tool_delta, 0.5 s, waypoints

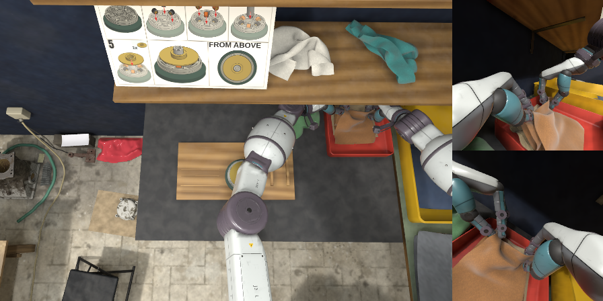R 557 1152 451, -1 100 5, -1 -5 100, 0, tips 21 51 151, 30 69 154, 6 68 152. L 449 1138 469, 73 68 -11, -49 41 -77, 0, tips 22 -47 154, 30 -64 155, 6 -60 154. Base. Camera 1209, 0 97 26, 100 0 0

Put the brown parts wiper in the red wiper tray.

R500506505501500500500t503515494i499489495m500499499 L493496502499500498500t502476491i499516493m501507496 B500500500
